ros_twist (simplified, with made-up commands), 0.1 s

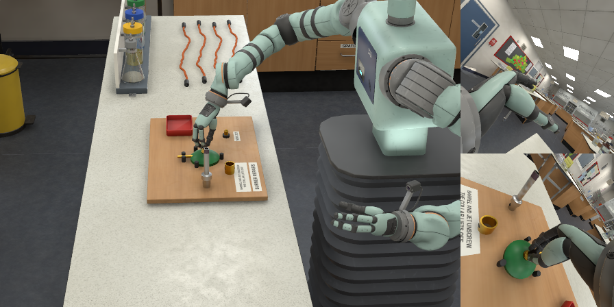R 465 -188 68, -1 -1 -100, 77 64 -1, 4, tips 13 31 104, 21 47 105, 6 50 106. L 233 485 292, 92 -37 11, -32 -90 -30, 81, tips 13 10 103, 18 -89 104, 3 -89 105. Base. Camera 556 1698 1145, -7 -86 -51, -100 8 1

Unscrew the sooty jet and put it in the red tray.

right_twist: {linear: {x: 0.007, y: -0.008, z: 0.001}, angular: {x: -0.05, y: -0.04, z: 1.91}}
right_gripper: {position: 0.000}
right_thumb: {thumb_x: 0.000, thumb_y: 0.000, thumb_z: 0.000}
right_index: {index_x: 0.000, index_y: 0.000, index_z: 0.000}
right_middle: {middle_x: 0.000, middle_y: 0.000, middle_z: 0.000}
left_twist: {linear: {x: 0.000, y: 0.000, z: 0.000}, angular: {x: 0.00, y: 0.00, z: 0.00}}
left_gripper: {position: 0.081}
left_thumb: {thumb_x: 0.000, thumb_y: 0.000, thumb_z: 0.000}
left_index: {index_x: 0.000, index_y: 0.000, index_z: 0.000}
left_middle: {middle_x: 0.000, middle_y: 0.000, middle_z: 0.000}
cmd_vel: {linear: {x: 0.000, y: 0.000}, angular: {z: 0.00}}
